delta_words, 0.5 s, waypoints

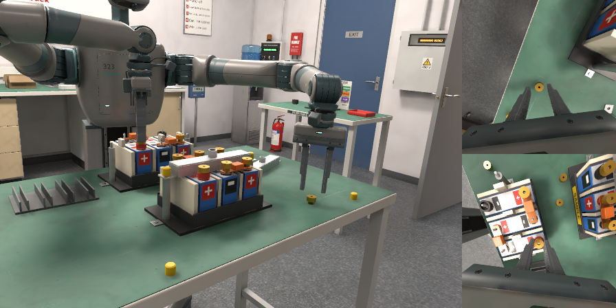R -241 232 1004, 0 100 1, 29 1 -96, 25. L 238 327 923, 0 100 0, -95 0 30, 44. Base. Camera 378, 1 26 97, 100 -5 0

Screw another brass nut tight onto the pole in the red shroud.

R left 1 tipnear 1 cw 71 close 25 L right 0 B500500500
